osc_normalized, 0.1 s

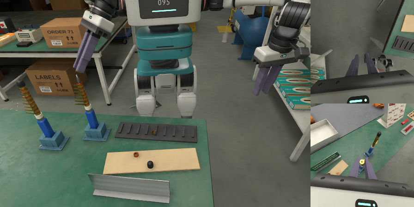R 466 -285 314, 35 -50 -79, -82 -57 -1, 18. L 457 323 177, -10 -3 -99, 21 -98 0, 26. Base. Camera 1028 -31 590, -79 -3 -62, 1 100 -6

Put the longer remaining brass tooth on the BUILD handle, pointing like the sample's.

[-0.005, -0.026, -0.002, 0.000, 0.000, 0.000, 0.75, 0.000, 0.000, 0.000, 0.000, 0.000, 0.000, 0.60, 0.000, 0.000, 0.000]
